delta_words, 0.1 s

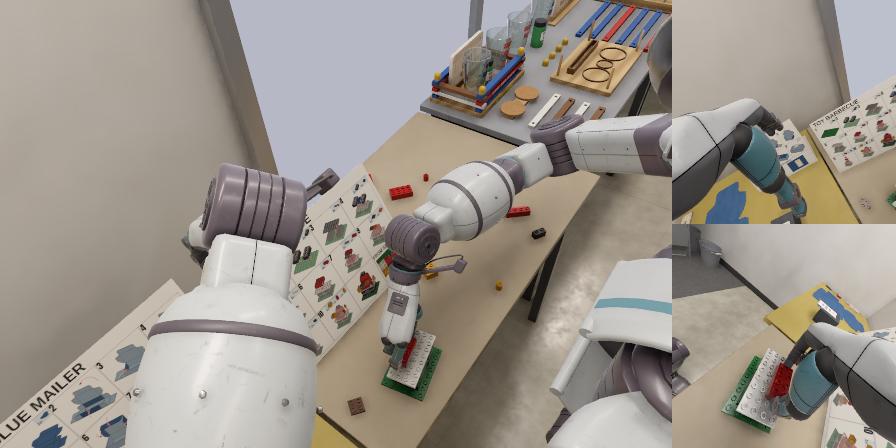R 23 971 511, 0 100 0, -46 0 -89, 37, tips 21 18 153, 21 95 154, 9 56 79. L -194 547 408, 0 100 0, 77 0 -64, 119, tips 22 14 152, 30 -130 154, 6 -130 154. Base. Camera 1052, -9 74 67, 99 12 0

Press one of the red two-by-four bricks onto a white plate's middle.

R up 1 away 1 tipaway 0 close 14t501504500i501496500m500500500 L left 1 B500500500
